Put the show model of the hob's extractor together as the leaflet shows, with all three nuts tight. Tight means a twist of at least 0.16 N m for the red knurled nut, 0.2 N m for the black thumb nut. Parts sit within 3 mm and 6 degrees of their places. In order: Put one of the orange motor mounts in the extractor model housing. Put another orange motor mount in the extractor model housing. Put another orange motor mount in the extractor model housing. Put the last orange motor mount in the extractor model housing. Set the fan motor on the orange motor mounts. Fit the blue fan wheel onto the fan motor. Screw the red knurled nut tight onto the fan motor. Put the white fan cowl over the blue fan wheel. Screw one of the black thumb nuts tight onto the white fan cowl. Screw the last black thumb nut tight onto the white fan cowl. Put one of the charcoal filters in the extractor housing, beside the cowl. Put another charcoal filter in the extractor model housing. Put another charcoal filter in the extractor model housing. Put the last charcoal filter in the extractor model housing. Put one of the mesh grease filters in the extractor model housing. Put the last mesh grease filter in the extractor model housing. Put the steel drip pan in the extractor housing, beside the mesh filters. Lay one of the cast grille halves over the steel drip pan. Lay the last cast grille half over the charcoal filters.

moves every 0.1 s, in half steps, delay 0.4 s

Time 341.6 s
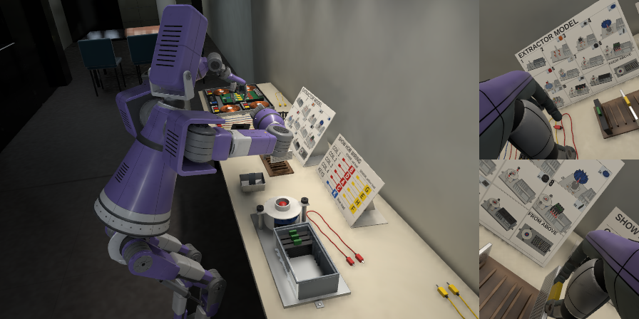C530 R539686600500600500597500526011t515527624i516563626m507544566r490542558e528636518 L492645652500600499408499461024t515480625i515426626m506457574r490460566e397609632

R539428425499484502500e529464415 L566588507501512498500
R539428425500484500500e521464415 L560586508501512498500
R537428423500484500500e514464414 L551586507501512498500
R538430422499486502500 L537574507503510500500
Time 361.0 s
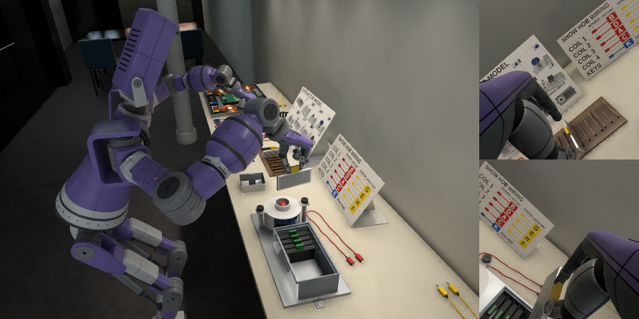C530 R533627461500600500594500535012t515527624i515563625m507545563r490543556e461612406 L502651616500600500400500495025t515480625i515426626m506456574r490460566e408617638

hold
hold
hold
R502518497500502500500
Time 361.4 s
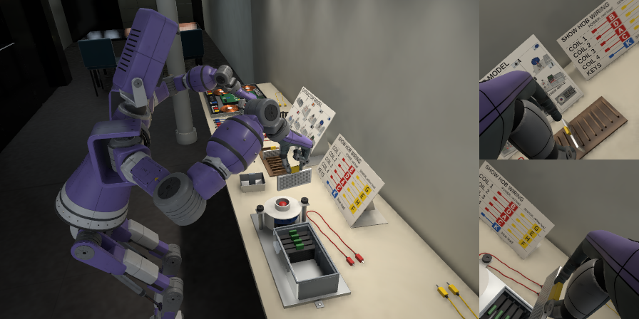C530 R533628460500600500594500535012t515527624i515563625m507545563r490543556e461612406 L502651616500600500400500495025t515480625i515426626m506456574r490460566e408617639

R505540493500504500500
R509568487500506500500
R512588484500508500500
R511602481500510500500
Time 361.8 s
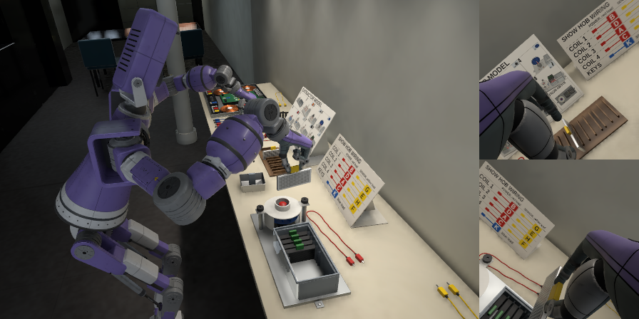C530 R533628461500600500594500535012t515527624i515563625m507545563r490543556e461612406 L502651616500600500400500495025t515480625i515426626m506456574r490460566e408617639

R511608481500510500500
R514604480500510500500
R514606480500510500500
R513600482500508500500
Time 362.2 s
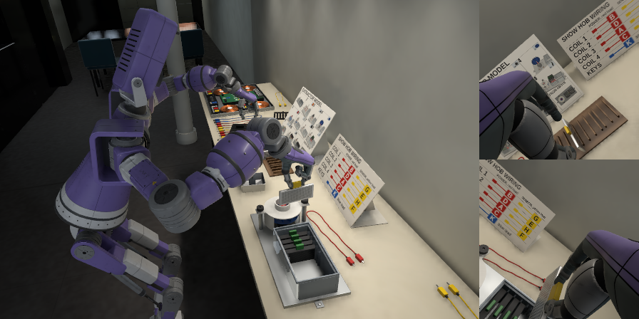C530 R535643458500600500595500530012t515527624i515563625m507545563r490543556e458615404 L502651616500600500400500495025t515480625i515426626m506456574r490460566e408617639

R509594484500508500500e496516499
R507568490
R503548495501504498500
R501524498
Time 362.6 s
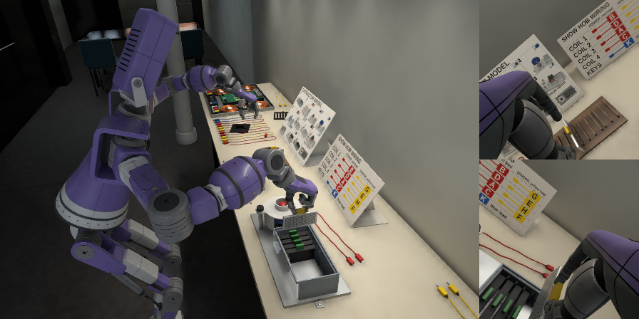C530 R538664454500600500597500524012t515527624i515563625m507545563r490543556e455621402 L502651616500600500400500495025t515480625i515426626m506456574r490460566e408617639

hold
hold
hold
R500516503498500499500
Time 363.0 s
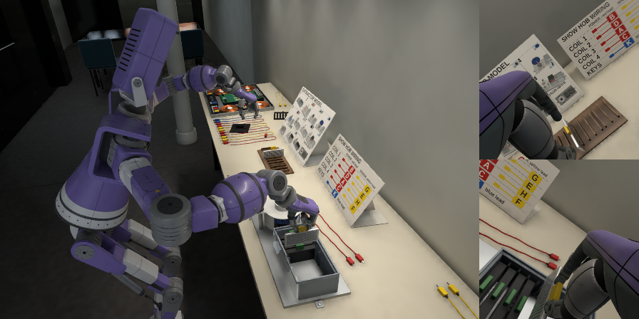C530 R539677452500600500598500520012t515527624i515563625m507545563r490543556e455624403 L502651616500600500400500495025t515480625i515426626m506456574r490460566e408617639

R500530503498498496500
R500538503
R499534502
R499530502
R500524500
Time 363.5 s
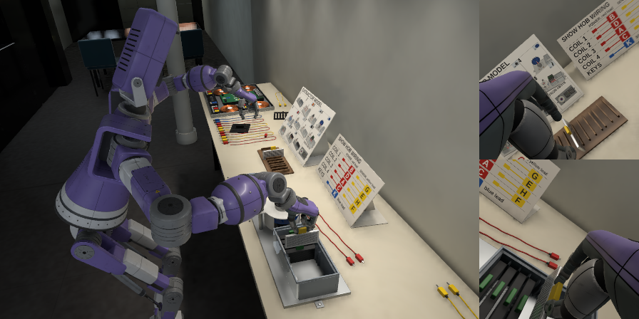C530 R539680453500600500598500520012t515527624i515563625m507545563r490543556e455624403 L502651616500600500400500495025t515480625i515426626m506456574r490460566e408617639

R500512500
hold
hold
hold
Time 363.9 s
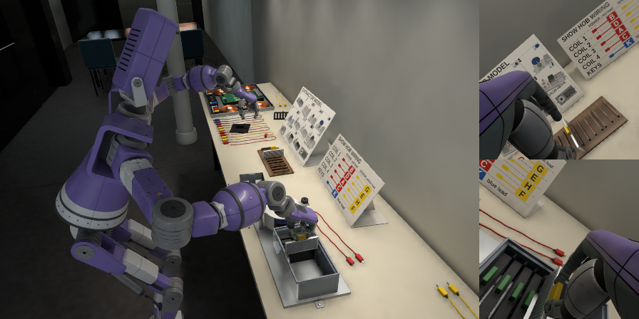C530 R539686453502600500598499521012t515527624i515563625m507545563r490543556e455627403 L502651616500600500400500495025t515480625i515426626m506456574r490460566e408617639

R501516498
R501532498
R500544500
R500544500
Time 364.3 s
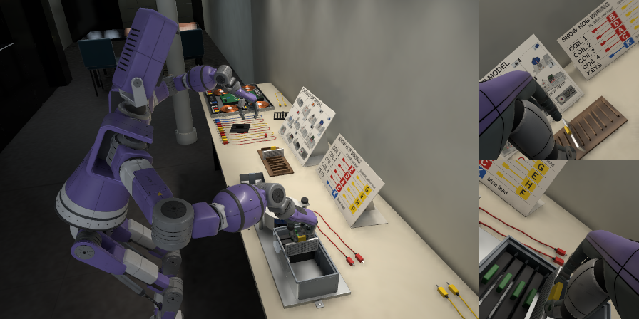C530 R539687453502600500598498521012t515527624i515563625m507545563r490543556e455627403 L502651616500600500400500495025t515480625i515426626m506456574r490460566e408617639

R498542499
R498534499t500512497i502489497
R500522500
R500516500498502499500
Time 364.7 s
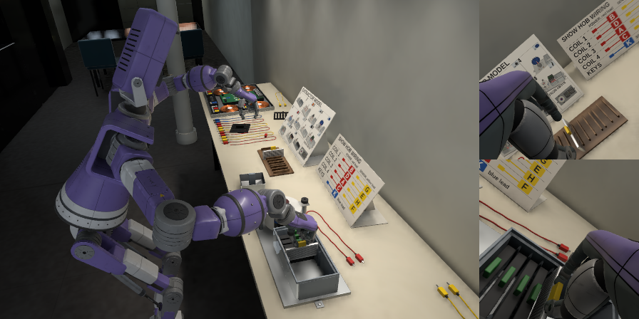C530 R539694453501600500598499521012t515527624i515563625m507545563r490543556e455629404 L502651616500600500400500495025t515480625i515426626m506456574r490460566e408617639

hold
R500502500500500500500
hold
hold
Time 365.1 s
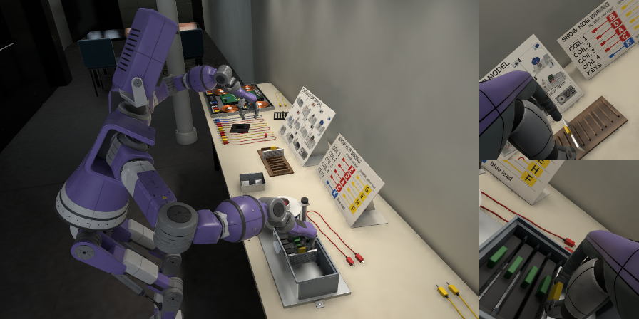C530 R539700452502600499598498521012t515527624i516563625m507545563r490543556e456632405 L502651616500600500400500495025t515480625i515426626m506456574r490460566e408617639

Rt500508498i501491498
Rt500503499i500497499
Rt500499500i500501500
Rt500499500i500501500
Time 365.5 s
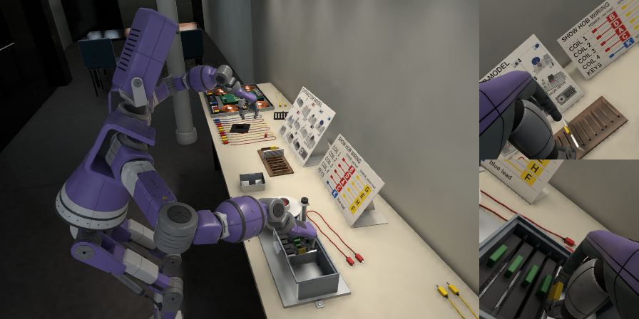C530 R539700452502600499598498521013t515527624i515564625m507545563r490543556e456632405 L502651616500600500400500495025t515480625i515426626m506456574r490460566e408617639

R500502500t500498500i500502500
Rt500498500i500502500
Rt500494500i500507500m500500502r500499502
Rt500494500i500507500m500499506r500499505
Rt500494501i500506500r500499505
Rt500496501i500502500m499500506r500499506
R500498500t500497501m499500506r500499505 L502502501
R500482500i500499500r500499504 L509514509500498500500
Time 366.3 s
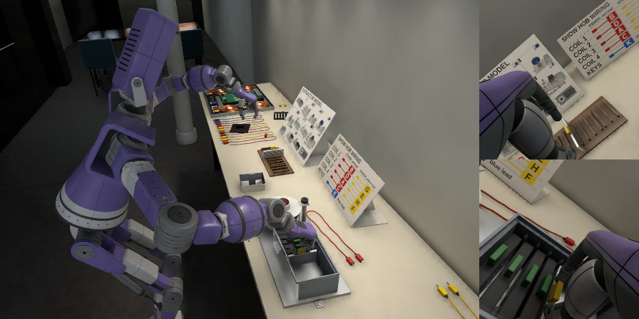C530 R539700452502600499598498521020t515522624i515570625m507545564r490542557e456632405 L502651616500600500400500495025t515480625i515426626m506456574r490460566e408617639

R499458502m500500502 L520528517500496500500
R497430505500498500500t500503500m500500501e495470489 L532548528500494500500
R493410510500496500500t500504500e495462487 L544562538500492500500
R492396511500494500500 L550574543500492500500
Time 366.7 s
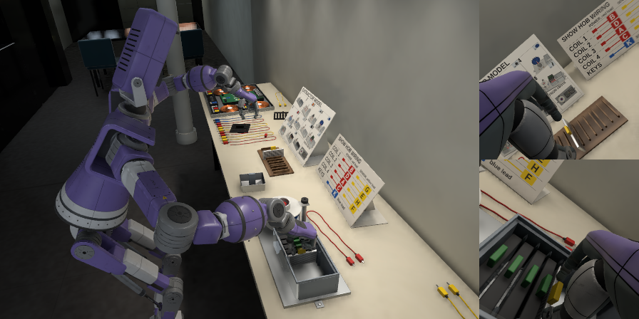C530 R539700452502600499598499521026t515518625i515573625m506544572r490541564e456632405 L502652616500600500400500495025t515480625i515426626m506456574r490460566e408617639

R492394511500494503500 L554576545501492498500
R495386511502492501500 L554578545501492498500
R495386511502492501500 L552580544501490498500
R493388510500494503500 L544578538501492498500
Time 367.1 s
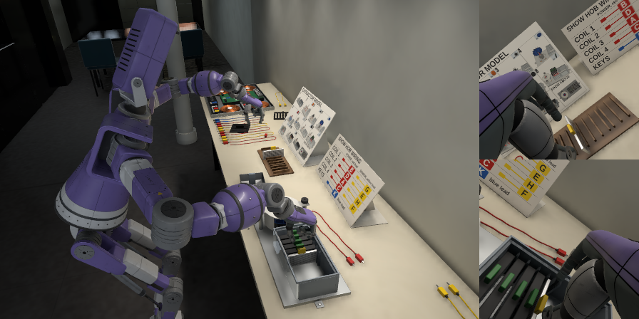C530 R538685454502600499597498522023t515520625i515573625m506543574r490540566e455627403 L509662622499600500400499490025t515480625i515426626m506456574r490460566e412620638

R493388510500494503500 L535574530501494498500
R492386511499492502500 L521562519501494498500e525518486
R492390511499492502500 L509540509
R492392511502494501500 L503520502
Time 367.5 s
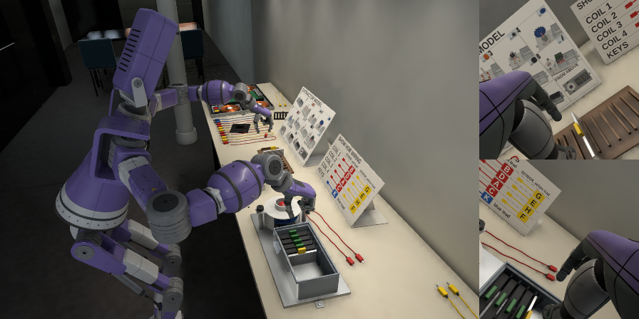C530 R537662456502600500596498527022t515521625i515573625m506543574r490540566e454621402 L520678631499600499401499485025t515480625i515426626m506456574r490460566e421626634

R492404511502494501500e523470516
R496438509
R498470506499496502500
hold
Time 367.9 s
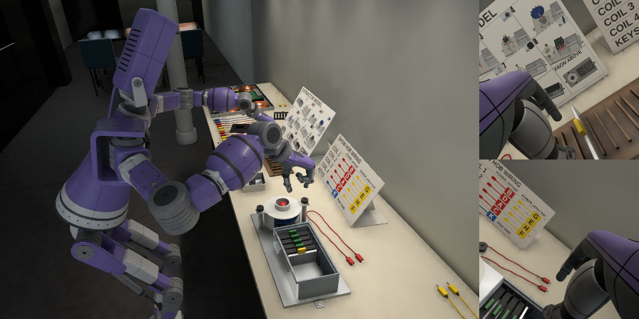C530 R535637458501600500595499532022t515521625i515573625m506543574r490540566e459615404 L524689635500600500402500482025t515480625i515426626m506456574r490460566e426631631

hold
hold
hold
hold
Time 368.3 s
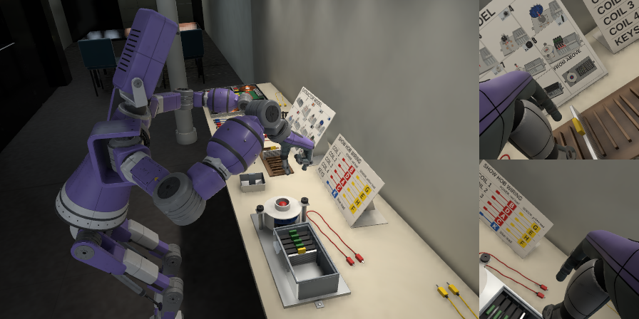C530 R534628460500600500594500535022t515521625i515573625m506543574r490540566e461612406 L524689634500600500402500482025t515480625i515426626m506456574r490460566e426631631

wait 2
L511510495
L520520492
L527530490
L527532492
L519534494
L508534499
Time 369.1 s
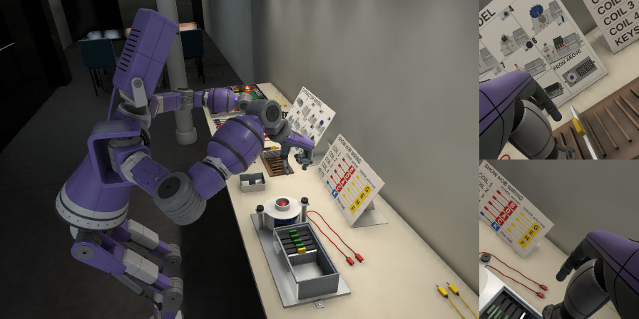C530 R534628460500600500594500535022t515521625i515573625m506543574r490540566e461612406 L524689634500600500402500482025t515480625i515426626m506456574r490460566e426631630

L500530500
L500526500
L500516500
hold
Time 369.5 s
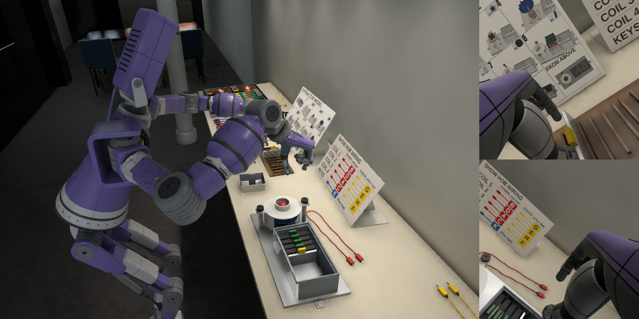C530 R534628460500600500594500535022t515521625i515573625m506543574r490540566e461612406 L530696632500600500402500482025t515480625i515426626m506456574r490460566e432635626

hold
hold
Rt500497500i500503500 Lt500495500i500506500
hold
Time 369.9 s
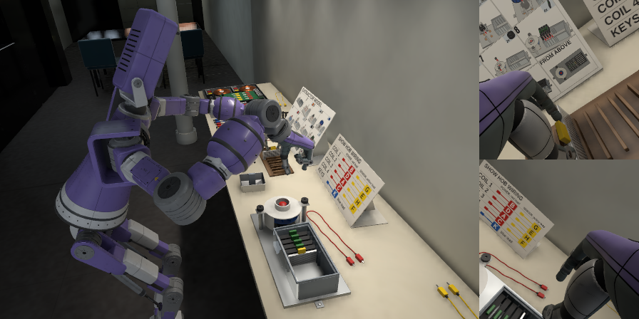C530 R534628460500600500594500535022t515521625i515573625m506543574r490540566e461612406 L530701632500600500402500482025t515480625i515426626m506456574r490460566e433637625

L499500502t500495500i500506500
Lt500495500i500506500
Lt500495500i500506500
Lt499495500i500506500
Lt500498499i500504499
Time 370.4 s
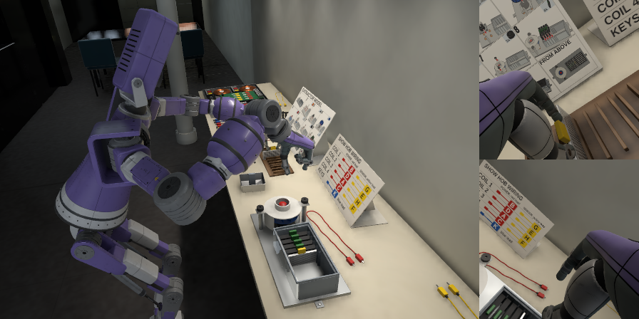C530 R534628460500600500594500535026t515519625i515575626m506544574r490540566e461612406 L530701633500600500402500482019t515477625i515430626m507456574r490460566e433637625

Lt500494498i501508497m500500499r500500499
Lt501489497i502511496m500500497r500500497
Lt502487497i502511497
R496504509 L500488500t501487497m500500497r500500497
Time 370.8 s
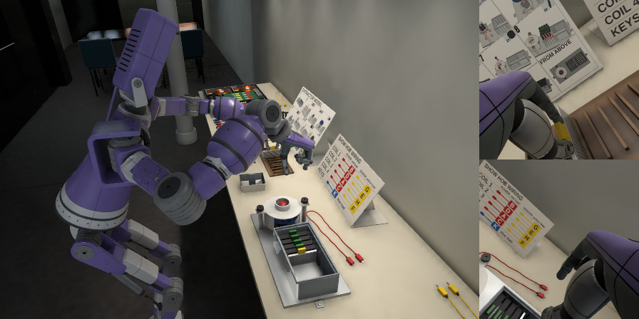C530 R534628460500600500594500535027t515518625i515576626m506544574r490540566e461612406 L530701633500600500402500482013t515473625i515435626m507456574r490460566e433637625

R491512526500502500500 L500470500m500500497r500500497
R482526549500504500500 L492446494m500500497
R476538571500506500500 L476426485500502500500t501489497m500500497r500500497
R469546588500506500500 L465408480500504500500e458456534
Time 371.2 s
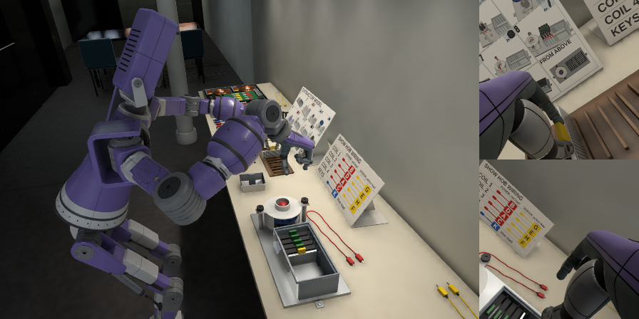C530 R534628460500600500594500535027t515518625i515576626m506544574r490540566e461612406 L529701633500600500402500482012t515473624i515437625m507456572r490460563e433637625

R468548597500506500500 L462398481m500500497r500499497
R467550599500506500500 L465392480499504502500
R468550597500508500500e542514545 L466396478500506503500m500500497
R467552599500508500500 L466392478499506502500m500500497r500499499
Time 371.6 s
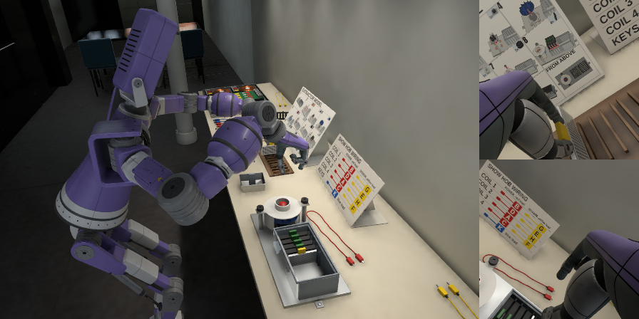C530 R531633469500600500595500532027t515518625i515576626m506544574r490540566e463613408 L528692631500600500402500482011t515472624i516436626m507456568r490460560e429633628

R468548597501506498500 L465394480499506502500
R467550599500506500500 L463392479499506502500
R467550599500508500500 L462392478499506502500m500499500r500499499e481460509
R468550597500508500500 L460396477499506502500
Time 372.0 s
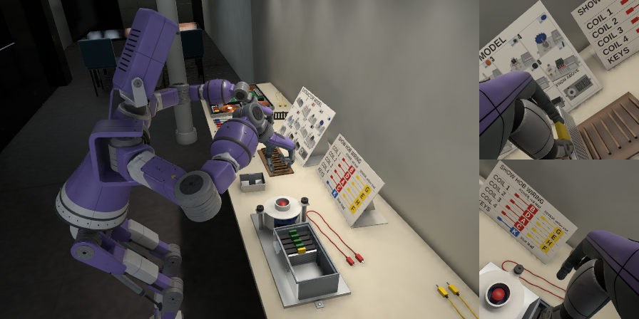C530 R524643489500600500596500528027t515518625i515576626m506544574r490540566e471617416 L520671627500600501401500485011t515472624i516436626m507456565r490459557e422624634

R466550596500506500500 L459396475
R465552598500506500500e531524591 L459398475500504500500
R467550599501506498500 L460404477500506500500
R467550599501506498500 L468434480499506502500
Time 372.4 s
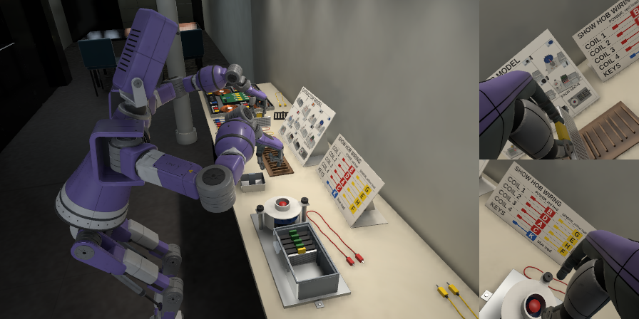C530 R518653508500600500597500523027t515518625i515576626m506544574r490540566e481621430 L513649623500600500401500489012t515472624i516436626m507456563r490458556e417617636

R468550597500506500500 L479484488
R468550597500506500500e503528603 L490512493499502502500
R466550596500506500500e497524598 L497512498
R467548594501506498500e488524600
